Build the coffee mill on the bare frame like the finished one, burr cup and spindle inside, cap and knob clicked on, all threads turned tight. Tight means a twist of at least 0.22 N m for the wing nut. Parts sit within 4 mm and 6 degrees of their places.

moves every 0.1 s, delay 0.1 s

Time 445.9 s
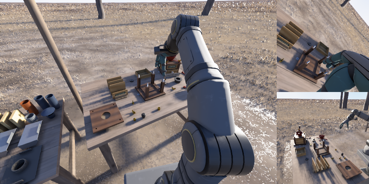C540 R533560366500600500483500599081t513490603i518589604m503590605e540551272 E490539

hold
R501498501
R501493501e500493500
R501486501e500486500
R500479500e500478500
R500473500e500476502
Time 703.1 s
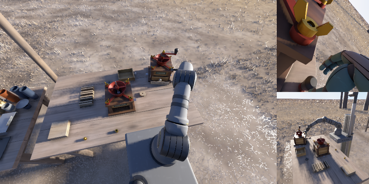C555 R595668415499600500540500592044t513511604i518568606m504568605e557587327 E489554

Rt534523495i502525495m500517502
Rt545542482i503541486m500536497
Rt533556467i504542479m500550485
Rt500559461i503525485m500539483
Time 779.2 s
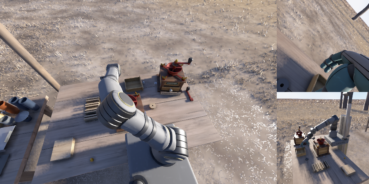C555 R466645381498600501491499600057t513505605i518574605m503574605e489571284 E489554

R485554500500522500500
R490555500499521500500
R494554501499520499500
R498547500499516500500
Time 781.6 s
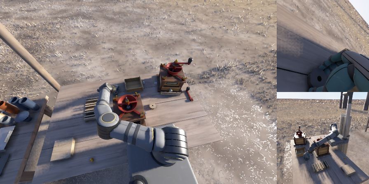C555 R459684381500600500533500594039t513514605i518566606m503565605e476609285 E489554

Ri500494500m500501500
Rt500501500i500499500m500499500
Rt501509499i500497499m500497500
Rt501511498i500496499m500496499
R501500501t501508498i500496499m500498499
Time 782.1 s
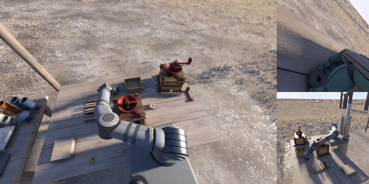C555 R459684381500600500533500594037t513514605i518564605m503564605e476609285 E489554

R501497501t500508499i500495499m500497499
R501491501t500509499i499494499
R501487501t500510499i499493499m500497500
R501489500t501511498i499492499m500496499
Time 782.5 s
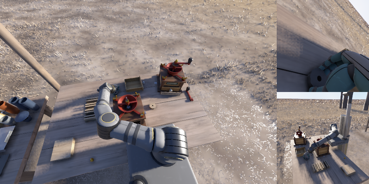C555 R459682381500600500533500594036t513515604i518564605m503564605e476607285 E489554

R501494500t501512498m500495499
Rt501514498i500491499
Rt501515497i500490498m501495499
hold
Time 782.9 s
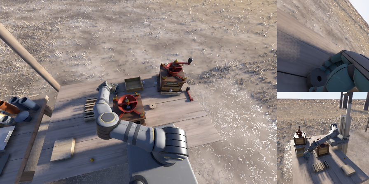C555 R459680381500600500533500594036t513515604i518563605m503563605e476606285 E489554

Ri499489498
Ri499490498
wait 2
Re501496500
Re503487506
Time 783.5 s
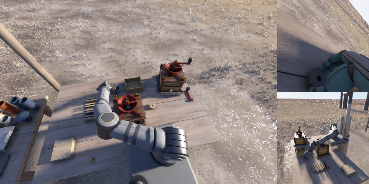C555 R459680381500600500533500594035t512515604i518563605m504563605e476606285 E489554

R501499500e506477511
Re508474514
Re509476515
Re511477516
